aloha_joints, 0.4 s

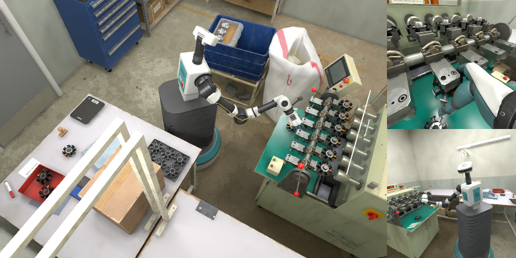R joints 46 23 78 -22 -83 96, 629 -523 885, 57 -14 -81, -14 -99 7, 96, tips 15 -12 123, 21 105 124, 4 105 125, -12 106 121, -27 101 104. Torso joints 222. Base. Camera -397 -1249 2469, 17 50 -85, 95 -32 0
[0.805, 0.400, 1.366, -0.387, -1.450, 1.684, 1.00, 0.015, -0.012, 0.123, 0.021, 0.105, 0.124, 0.004, 0.105, 0.125, -0.012, 0.106, 0.121, -0.027, 0.101, 0.104, 0.222, 0.000, 0.000, 0.000]

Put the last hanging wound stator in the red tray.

[0.825, 0.420, 1.373, -0.335, -1.428, 1.623, 1.00, 0.015, -0.012, 0.123, 0.021, 0.105, 0.125, 0.004, 0.106, 0.125, -0.012, 0.106, 0.121, -0.028, 0.103, 0.103, 0.222, 0.000, 0.000, 0.000]
